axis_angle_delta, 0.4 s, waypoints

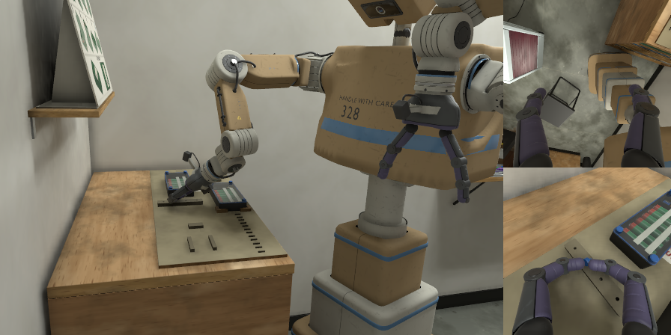R 425 -407 24, 37 -67 -64, -87 -49 0, 4, tips 0 -12 130, 0 9 129. L 279 255 232, 0 0 -100, 0 -100 0, 126, tips 0 75 146, 0 -74 147. Base. Camera 894 618 413, -57 -79 -25, -82 58 4

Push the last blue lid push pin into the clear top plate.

right position: 0.0 -0.2 0.0; gripper: 0.0; thumb: 0.0 0.9 -0.7; index: 0.0 -1.1 -0.6
left position: 0.0 -0.1 0.0
base: 0.0 0.0 0.0
